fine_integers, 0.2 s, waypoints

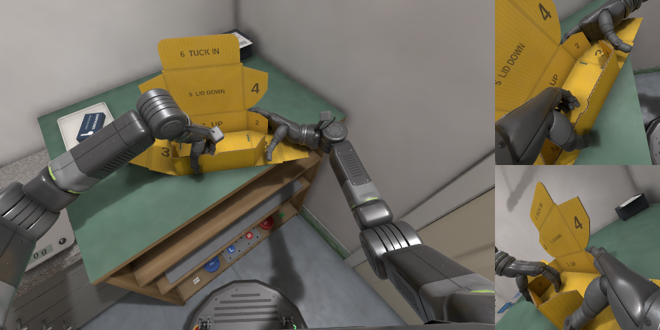R 525 -39 882, -35 91 -22, 91 38 15, 96, tips 15 -36 106, 22 131 106, 4 130 108, -13 131 104, -31 125 83. L 461 95 865, -19 8 -98, -90 38 21, 60, tips 16 -10 124, 21 -83 125, 4 -86 125, -13 -86 122, -28 -89 109. Base. Head -2 52. Camera 86 -15 1365, 58 -1 -82, -4 -100 -1
52525,-3915,88186,-9534,-16429,-9554,9600,1505,-3614,10591,2170,13085,10585,389,13009,10780,-1255,13102,10446,-3076,12528,8304,46141,9530,86470,16715,-25140,-2658,5969,1570,-979,12405,2071,-8343,12517,360,-8553,12493,-1296,-8563,12181,-2778,-8891,10933,0,0,0,-358,9087

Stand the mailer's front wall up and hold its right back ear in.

51376,-3279,87957,-10653,-15497,-10440,9600,1512,-3610,10590,2093,12913,10696,393,13008,10776,-1280,13112,10489,-3026,12483,8390,46025,9706,84937,16573,-25023,-2867,6028,1555,-1632,12438,2285,-9449,12520,381,-8740,12593,-1300,-8579,12182,-2849,-9000,10861,5,-13,-3,-432,9070
